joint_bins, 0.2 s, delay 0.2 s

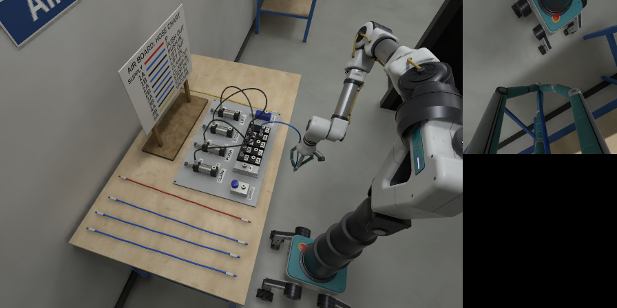R joints 51 74 -124 130 17 -52 63, 242 -298 767, 8 2 -100, 90 43 9, 3, tips 0 -8 200, 5 3 200, -8 5 200. Torso joints 497. Base. Camera 330 417 1841, 18 -53 -83, -95 -31 -1

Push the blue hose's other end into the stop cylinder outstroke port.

149 149 150 134 187 104 74 0 128 128 128 128 128 128 128 128 128 128 128 128 128
